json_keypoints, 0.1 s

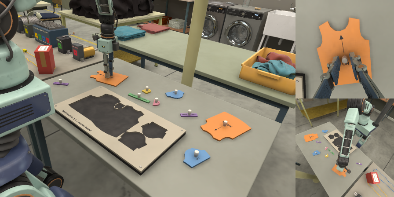R 575 233 19, 0 0 -100, 93 36 0, 26. Base. Camera -113 -548 498, 68 51 -52, 63 -77 7
{"arm": {"points": [575.1, 233.1, 138.6, 553.2, 224.2, 18.7, 596.2, 240.9, 18.4]}, "base": [0.0, 0.0, 0.000]}

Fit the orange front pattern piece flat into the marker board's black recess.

{"arm": {"points": [574.7, 231.8, 138.4, 553.6, 223.6, 18.4, 596.5, 240.3, 18.5]}, "base": [0.0, 0.2, 0.000]}
